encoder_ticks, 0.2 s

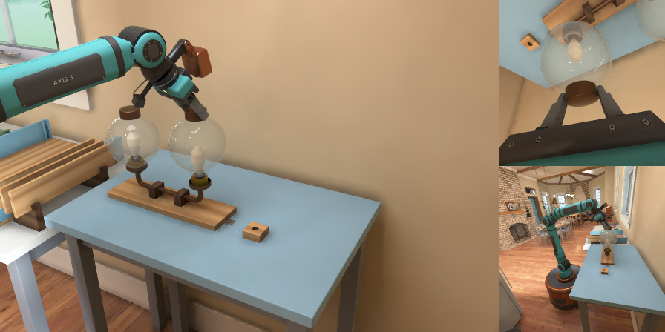R joints -26 -13 96 0 60 0, 588 252 301, 54 26 -80, -44 90 0, 55. Base. Camera 362 -842 698, 28 85 -44, 95 -32 -1
1758,1900,3139,2052,2734,2044,55,0,0,2048

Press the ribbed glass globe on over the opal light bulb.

1758,1899,3140,2052,2733,2044,45,0,0,2048
